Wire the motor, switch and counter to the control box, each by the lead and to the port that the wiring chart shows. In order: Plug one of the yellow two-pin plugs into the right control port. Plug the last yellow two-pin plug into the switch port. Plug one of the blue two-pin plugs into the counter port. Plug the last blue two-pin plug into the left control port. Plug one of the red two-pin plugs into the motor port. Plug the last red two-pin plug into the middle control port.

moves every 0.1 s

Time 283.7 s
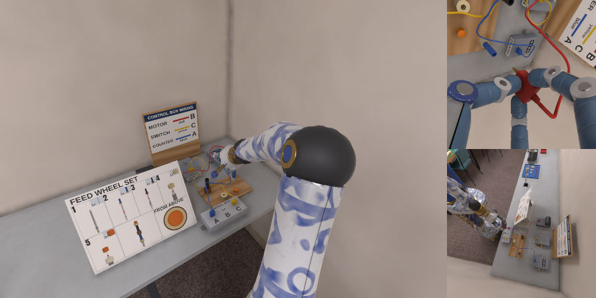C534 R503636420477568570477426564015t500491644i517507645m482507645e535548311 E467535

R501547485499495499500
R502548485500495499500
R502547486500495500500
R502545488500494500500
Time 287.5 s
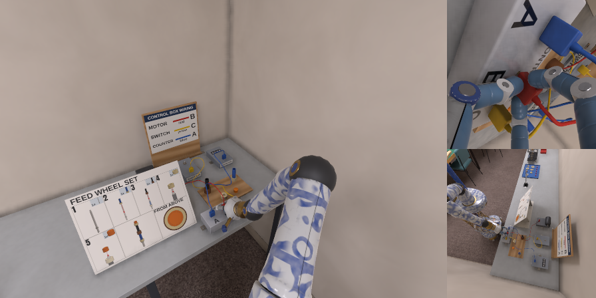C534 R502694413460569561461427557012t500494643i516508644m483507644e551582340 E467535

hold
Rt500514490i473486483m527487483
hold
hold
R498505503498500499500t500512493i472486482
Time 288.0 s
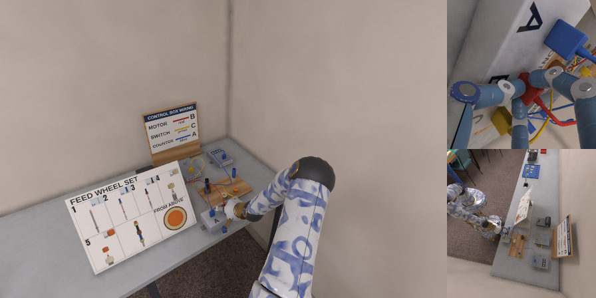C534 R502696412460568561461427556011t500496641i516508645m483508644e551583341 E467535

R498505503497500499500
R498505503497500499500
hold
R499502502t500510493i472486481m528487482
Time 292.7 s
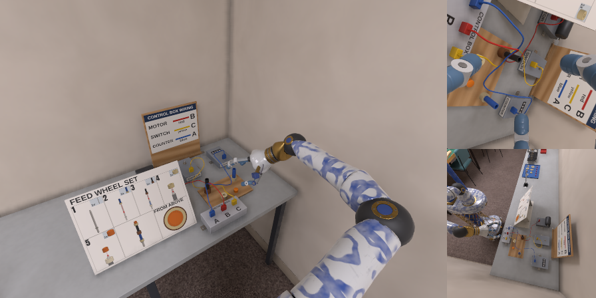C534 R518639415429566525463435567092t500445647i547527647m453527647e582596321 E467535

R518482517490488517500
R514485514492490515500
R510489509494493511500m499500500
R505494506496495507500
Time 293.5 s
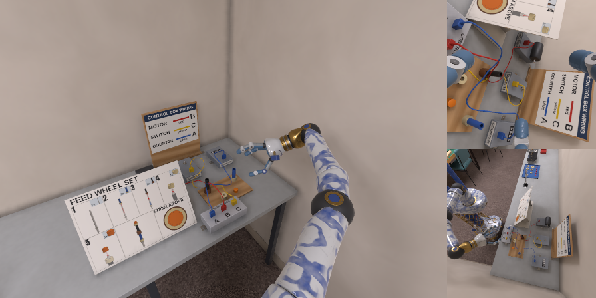C534 R525631421413549504467437570104t500440647i552530647m448530647e568608339 E467535

hold
hold
hold
hold
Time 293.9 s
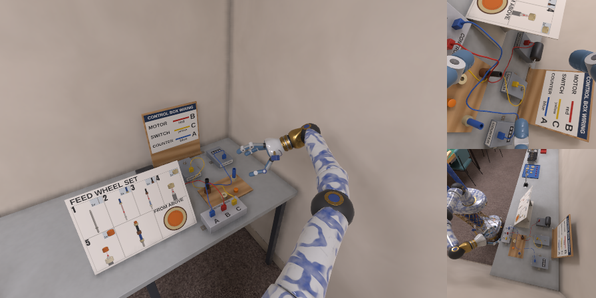C534 R525631421413549504467437570104t500440647i552530647m448530647e568608339 E467535

hold
hold
hold
hold
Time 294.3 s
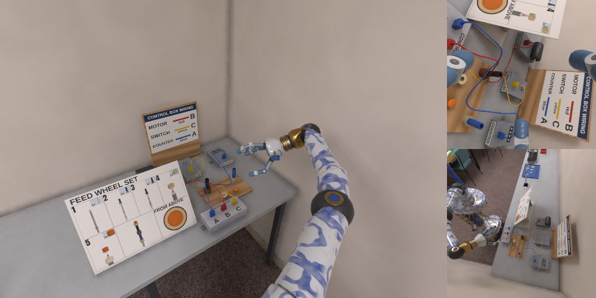C534 R525631421413549504467437570104t500440647i552530647m448530647e568608339 E467535

done
